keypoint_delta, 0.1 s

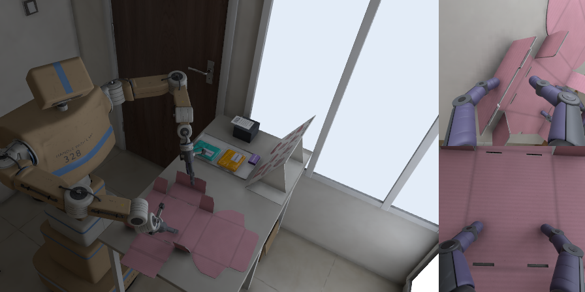R -108 1279 896, 23 81 53, 92 0 -39, 93, tips 0 -55 147, 0 55 147. L -10 1226 1122, 19 87 -46, 21 -49 -84, 46, tips 0 36 146, 0 -27 146. Base. Camera 1297, 7 66 74, 100 -10 0

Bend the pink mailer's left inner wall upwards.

R499514502500505499507501493t500501501i500502500 L495484487496500496500503506t500500500i500497501 B500500500
